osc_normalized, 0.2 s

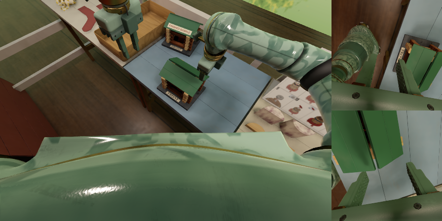R 442 -193 1062, 20 -17 -97, 73 -63 26, 68. L 428 106 1188, 0 0 -100, 76 -65 0, 36. Base. Camera 91 -2 1466, 39 -1 -92, -2 -100 0

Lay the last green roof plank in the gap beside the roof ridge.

[0.001, -0.270, 0.067, 0.115, 0.131, 0.002, -0.68, 0.000, 0.000, 0.000, 0.000, 0.000, 0.000, 0.35, 0.000, 0.000, 0.000]
